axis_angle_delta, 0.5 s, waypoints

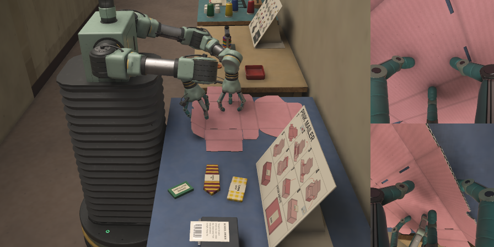R 388 -18 45, 31 -1 -95, -48 87 -16, 70, tips 0 -42 144, 39 22 145, -36 21 144. L 522 94 15, 0 -1 -100, -1 100 -1, 67, tips 0 42 144, 36 -21 144, -36 -21 144. Base. Camera 433 -1546 980, -7 84 -54, 100 6 -4

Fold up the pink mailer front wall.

right position: 3.4 0.1 1.0; rotation: 0.01 1.00 0.00 15.9; gripper: 5.7; thumb: 0.0 0.0 0.0; index: -0.5 -0.3 -0.1; middle: 0.0 0.0 0.0
left position: -0.3 0.2 -1.8; rotation: -0.57 0.52 -0.63 0.5; gripper: 8.1; thumb: 0.0 0.0 0.1; index: 1.5 -1.0 0.3; middle: -0.4 0.1 0.2
